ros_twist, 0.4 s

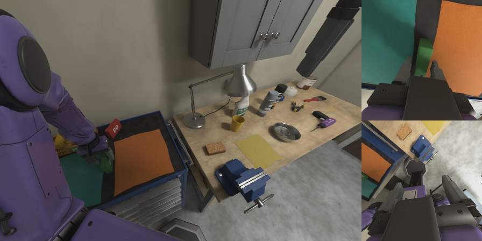R 384 -182 1444, 0 0 -100, 0 -100 0, 94. L 296 421 1013, 0 0 -100, 59 -80 0, 46. Base. Head 15 45. Camera 129 22 1523, 68 18 -71, 26 -97 0

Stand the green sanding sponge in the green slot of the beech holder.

right_twist: {linear: {x: 0.000, y: 0.000, z: 0.000}, angular: {x: 0.00, y: 0.00, z: 0.00}}
right_gripper: {position: 0.094}
left_twist: {linear: {x: -0.001, y: 0.000, z: -0.003}, angular: {x: 0.00, y: 0.00, z: 0.00}}
left_gripper: {position: 0.006}
cmd_vel: {linear: {x: 0.000, y: 0.000}, angular: {z: 0.000}}
head: {pan: 0.00, tilt: 0.00}
